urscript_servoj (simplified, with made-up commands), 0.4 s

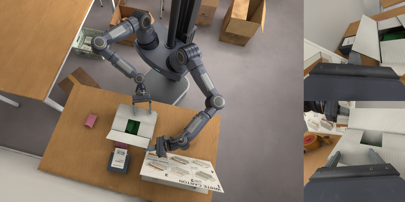R joints 2 83 50 103 21 -45 92, 491 208 119, 59 65 -48, 74 -67 0, 90. L joints 70 85 87 69 139 -44 -99, 647 381 141, 72 -61 -34, -69 -57 -44, 0. Torso joints 504. Base. Camera 688 476 1226, -25 -24 -94, -67 74 -1
right: servoj([0.0387, 1.4493, 0.8657, 1.7956, 0.3745, -0.7828, 1.5999])
right: rq_move(47)
left: servoj([1.2255, 1.4775, 1.5170, 1.2010, 2.4251, -0.7757, -1.7279])
left: rq_move(255)
set_torso([0.504])
set_base([0.000, 0.000, 0.0000])

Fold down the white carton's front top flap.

right: servoj([0.0331, 1.4508, 0.8532, 1.7905, 0.3960, -0.7762, 1.5924])
left: servoj([1.2769, 1.3635, 1.4573, 1.3455, 2.4301, -0.7640, -1.5208])
set_base([0.000, 0.000, -0.0005])
